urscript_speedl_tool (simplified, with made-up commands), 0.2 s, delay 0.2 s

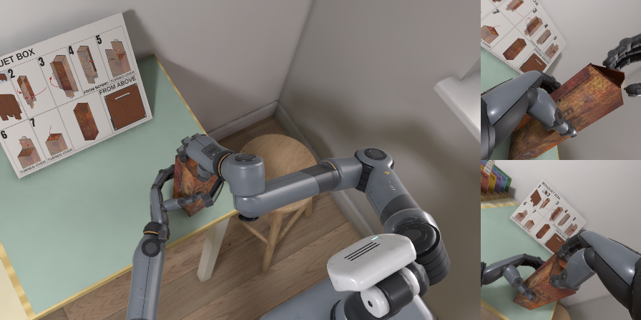R 51 1204 602, -11 98 14, -62 -18 76, 42, tips 17 17 124, 26 75 124, 6 76 125, -15 76 121. L 39 1329 619, 76 1 64, 64 2 -76, 74, tips 17 3 125, 27 -88 125, 6 -87 125, -16 -87 121. Base. Camera 1482, 12 88 46, 99 -13 0

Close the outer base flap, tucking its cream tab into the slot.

right: speedl(in_tool([-0.003, -0.001, -0.001, 0.00, 0.00, 0.00]), a=5)
right: rq_move(151)
right: set_thumb([0.000, 0.000, 0.000])
right: set_index([0.000, 0.000, 0.000])
right: set_middle([0.000, 0.000, 0.000])
right: set_ring([0.000, 0.000, 0.000])
left: speedl(in_tool([0.000, 0.000, 0.000, 0.00, 0.00, 0.00]), a=5)
left: rq_move(99)
left: set_thumb([0.000, 0.000, 0.000])
left: set_index([0.000, 0.005, -0.001])
left: set_middle([0.000, 0.000, 0.000])
left: set_ring([0.000, 0.000, 0.000])
set_base([0.000, 0.000, 0.00])
